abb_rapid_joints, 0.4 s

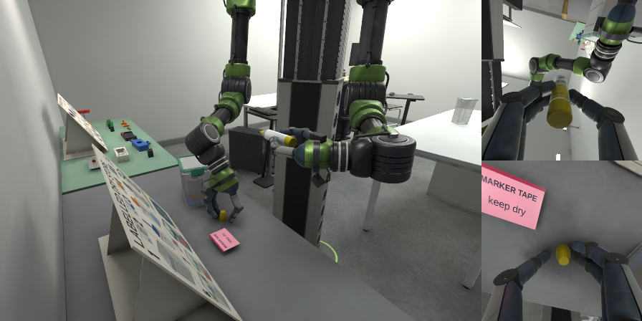R joints -15 7 75 39 -73 95, 488 -48 18, 3 -3 -100, 0 -100 3, 32, tips 0 -25 145, 12 24 146, -12 24 147. L joints 15 6 82 -95 92 3, 450 102 270, -44 -90 0, 89 -44 -14, 16, tips 0 16 144, 12 -17 146, -12 -16 146. Torso joints 759. Base. Camera 989 316 457, -79 -48 -39, -51 86 -1
T_ROB_R: MoveAbsJ [-15.1,6.7,74.7,38.6,-72.7,95.2], vmax, fine, tool0;
T_ROB_R: g_MoveTo 31.7;
T_ROB_R: Set_thumb [0.0,-25.0,145.4];
T_ROB_R: Set_index [11.5,23.5,146.3];
T_ROB_R: Set_middle [-11.5,24.1,146.7];
T_ROB_L: MoveAbsJ [15.4,6.3,81.6,-95.2,91.8,3.3], vmax, fine, tool0;
T_ROB_L: g_MoveTo 15.5;
T_ROB_L: Set_thumb [0.0,16.3,143.9];
T_ROB_L: Set_index [11.5,-17.1,145.6];
T_ROB_L: Set_middle [-11.5,-15.5,145.5];
Set_torso [758.6];
Set_base [0.0,0.0,0.0];

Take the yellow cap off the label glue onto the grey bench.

T_ROB_R: Set_thumb [0.0,-25.1,145.3];
T_ROB_R: Set_index [11.5,24.5,146.2];
T_ROB_R: Set_middle [-11.5,24.3,146.8];
T_ROB_L: MoveAbsJ [12.2,1.9,84.5,-88.0,87.7,-17.5], vmax, fine, tool0;
T_ROB_L: g_MoveTo 1.0;
T_ROB_L: Set_thumb [0.0,-1.0,136.7];
T_ROB_L: Set_index [11.5,1.5,137.0];
T_ROB_L: Set_middle [-11.5,-1.0,139.8];
Set_base [-0.1,0.1,0.0];
